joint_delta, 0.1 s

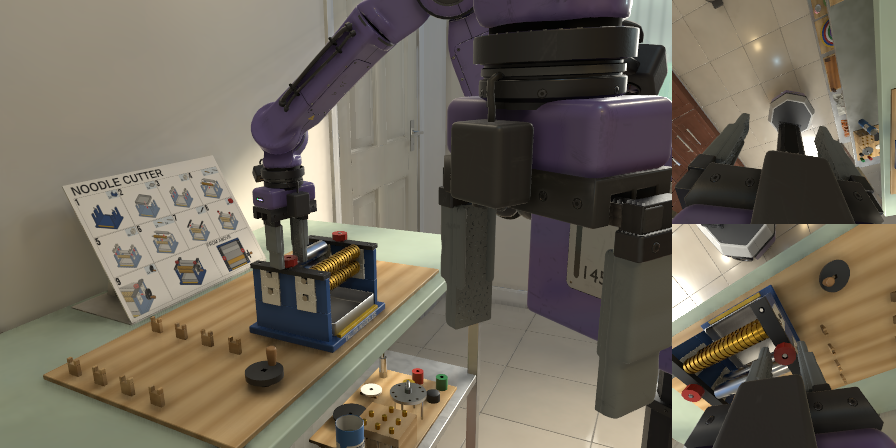R joints 162 0 -45 120 32 -57 -145, 340 -484 162, 0 0 -100, 97 26 0, 38. L joints 151 32 51 96 -8 -107 80, 461 157 318, 0 0 -100, 0 -100 0, 94. Torso joints 742. Base. Camera 673 350 456, -44 -86 -26, -89 46 -4

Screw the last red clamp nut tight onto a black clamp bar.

R501501501500497501493500 B500500500
